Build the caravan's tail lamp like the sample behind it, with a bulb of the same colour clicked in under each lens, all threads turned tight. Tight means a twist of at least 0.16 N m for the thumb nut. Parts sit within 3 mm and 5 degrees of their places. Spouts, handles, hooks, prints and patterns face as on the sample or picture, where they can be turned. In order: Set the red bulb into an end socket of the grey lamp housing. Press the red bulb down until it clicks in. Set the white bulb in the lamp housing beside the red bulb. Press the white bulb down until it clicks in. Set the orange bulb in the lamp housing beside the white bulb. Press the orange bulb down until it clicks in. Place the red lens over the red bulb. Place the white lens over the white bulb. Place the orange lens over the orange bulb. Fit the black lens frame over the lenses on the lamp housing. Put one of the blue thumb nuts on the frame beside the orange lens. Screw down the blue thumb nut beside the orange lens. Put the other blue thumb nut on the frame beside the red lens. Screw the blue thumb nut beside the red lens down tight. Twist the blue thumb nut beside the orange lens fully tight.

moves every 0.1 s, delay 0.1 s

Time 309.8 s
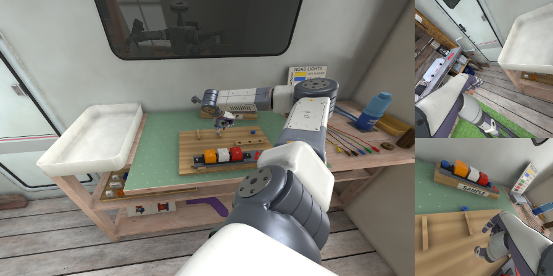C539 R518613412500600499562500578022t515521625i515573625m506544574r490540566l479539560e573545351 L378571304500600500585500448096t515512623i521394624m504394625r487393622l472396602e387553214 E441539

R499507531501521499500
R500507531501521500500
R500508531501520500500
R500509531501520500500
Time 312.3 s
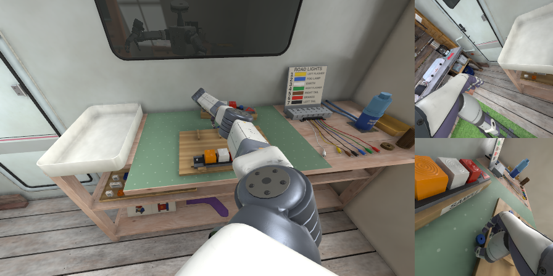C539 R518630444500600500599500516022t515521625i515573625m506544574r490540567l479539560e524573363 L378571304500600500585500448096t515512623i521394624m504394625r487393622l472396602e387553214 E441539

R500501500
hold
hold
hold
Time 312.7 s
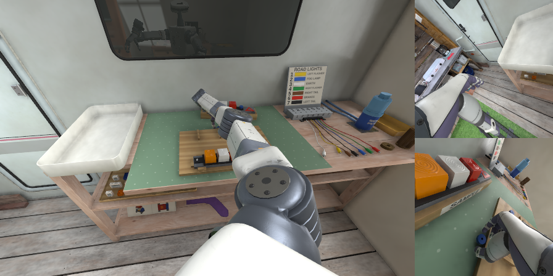C539 R518631444500600500599500516022t515521625i515573625m506544574r490540567l479539560e524574363 L378571304500600500585500448096t515512623i521394624m504394625r487393622l472396602e387553214 E441539

Rt500507499i500489500
hold
Rt500506500i500495500
Rt500503500i500497500
Rt499500500
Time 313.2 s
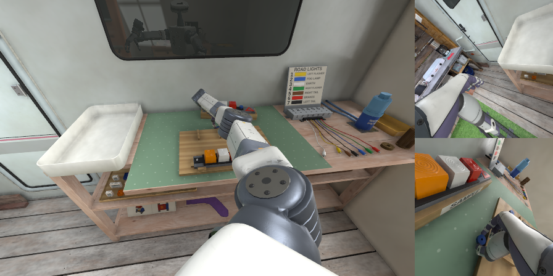C539 R518631444500600500599500516012t515527624i515564625m506543574r490540567l479539560e524574363 L378571304500600500585500448096t515512623i521394624m504394625r487393622l472396602e387553214 E441539

Rt500504499i501493498m500500499r500500498l500500499
Rt501508498i502489497m500500497r500500497l500500497
Rt501510497r500500497l501500497
R500499500t501512497i501490497m500500497r500500497
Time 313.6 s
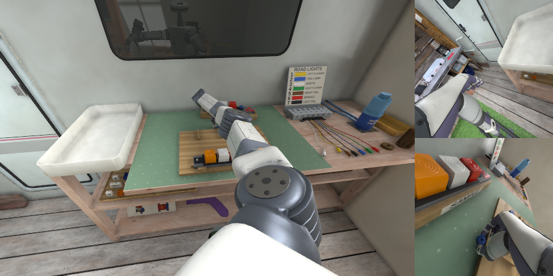C539 R518631444500600500599500516011t515527624i516562625m506543573r490540565l479539559e524574363 L378571304500600500585500448096t515512623i521394624m504394625r487393622l472396602e387553214 E441539

R500497500i501490497m500500497r500500497l501501498
R500493500m500500497r500500497l501500498
R500488499m500500497r500500497l500500498
R499484497500499500500m500500497r500500497l500500498
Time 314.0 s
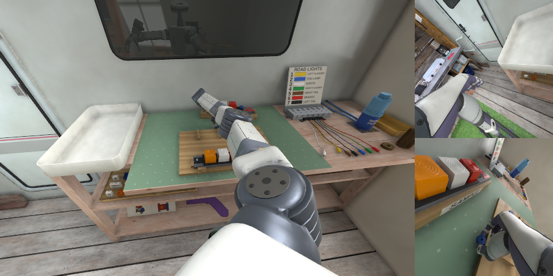C539 R518630444500600500599500516010t515528624i516562625m506544569r490540561l479540555e525573363 L378571304500600500585500448096t515512623i521394624m504394625r487393622l472396602e387553214 E441539

R499479496500498500500
R498476493500496500500m500500497r500501498l500501498
R497474491500494500500
R494475486500491500500
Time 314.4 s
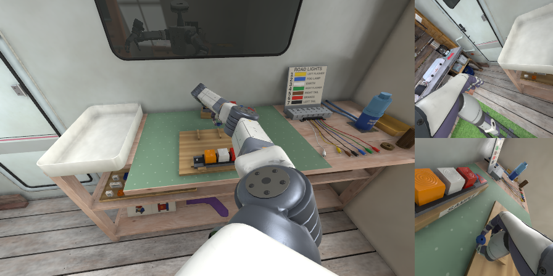C539 R518623443500600500598500518010t515528624i516562625m506544566r491540558l479540553e530571364 L378571304500600500585500448096t515512623i521394624m504394625r487393622l472396602e387553214 E441539

R492476481500488500500t502511497m500501498r499501498l500501499
R491478477500485500500
R490481473500483500500
R488485471499482500500r500502499
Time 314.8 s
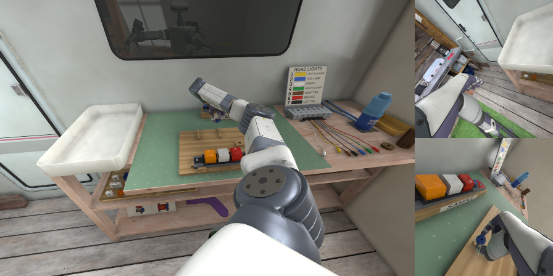C539 R515615437500600501595499530010t516528624i516562625m506544563r490541557l478541552e543568362 L378572304500600500585500448096t515512623i521394624m504394625r487393622l472396602e387553214 E441539

R487488469499481500500
R487490469499481500500
R487493468500480500500
R487495467500480500500
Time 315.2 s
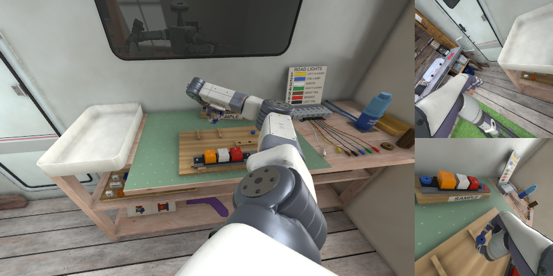C539 R511608425501600501584499555010t516528624i515562625m506545563r490543556l478541551e555563360 L378571304500600500585500448096t515512623i521394624m504394625r487393622l472396602e387553214 E441539

R488497467499480500500
R487498468499480500500
R487499469499480500500
R487500469500480500500
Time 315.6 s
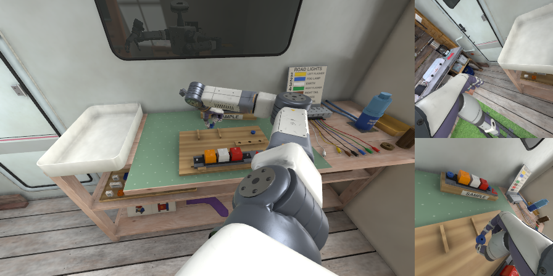C539 R506607412501600501566498575010t516528624i516562625m506545563r490543556l478541551e564556357 L378571304500600500585500448096t515512623i521394624m504394625r487393622l472396602e387553214 E441539

R488501469500480500500
R488502468500480500500
R487502468499481501500
R487503468499480501500
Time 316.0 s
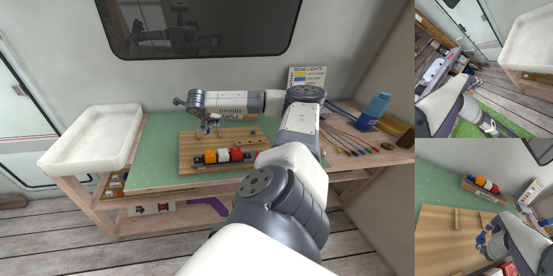C539 R501607400501600502544498590010t516528624i516562625m506545563r490543556l478541551e569550354 L378571304500600500585500448096t515512623i521394624m504394625r487393622l472396602e387553214 E441539

R487504468500480500500e509493494
R488506468500480500500
R487507469500480500500
R488509470500481500500t500510498i502489497
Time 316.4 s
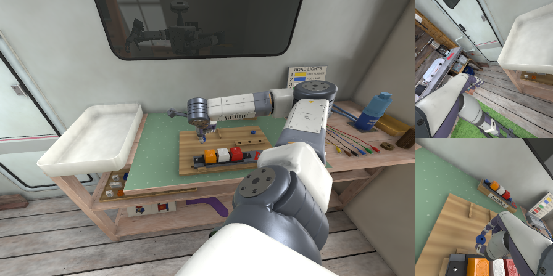C539 R496609388500600502519498598010t516528624i516562625m506545563r490543556l478541551e573547351 L378571304500600500585500448096t515512623i521394624m504394625r487393622l472396602e387553214 E441539

R488512471500482500500
R490514474500485500500
R492516481499488500500
R495515488500492500500
